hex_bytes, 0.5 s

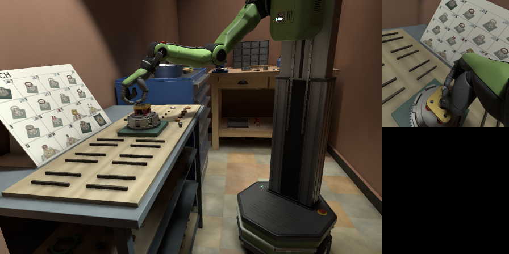R -214 188 857, 6 97 -25, -98 0 -20, 0, tips 15 35 107, 19 54 109, 6 45 63, -10 43 56. Base. Camera 1121, -1 31 95, 100 5 0

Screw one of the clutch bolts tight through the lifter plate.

7FD8037E87ED845840FFF800800800800800800800800800800800800800800800
